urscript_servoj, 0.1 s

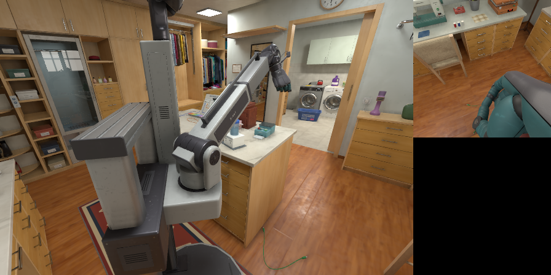R joints -40 121 196 -28 -110 135, 599 348 1335, 50 37 -78, -2 -90 -44, 0, tips 20 44 97, 20 54 98, 7 32 69, -8 28 63, -17 31 56. Torso joints 681. Base. Camera 19 -571 1475, 11 92 -39, 99 -13 -3
servoj([-0.7045, 2.1127, 0.196, -0.4803, -1.9197, 2.3633])
rq_move(255)
set_thumb([0.020, 0.044, 0.097])
set_index([0.020, 0.054, 0.098])
set_middle([0.007, 0.032, 0.069])
set_ring([-0.008, 0.028, 0.063])
set_little([-0.017, 0.031, 0.056])
set_torso([0.681])
set_base([0.000, 0.000, 0.0000])

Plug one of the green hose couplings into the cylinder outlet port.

servoj([-0.7015, 2.1101, 0.197, -0.4782, -1.9177, 2.3621])
rq_move(254)
set_thumb([0.018, 0.036, 0.102])
set_index([0.020, 0.060, 0.101])
set_middle([0.006, 0.034, 0.076])
set_ring([-0.009, 0.030, 0.069])
set_little([-0.017, 0.031, 0.061])
set_base([0.021, 0.001, -0.0134])
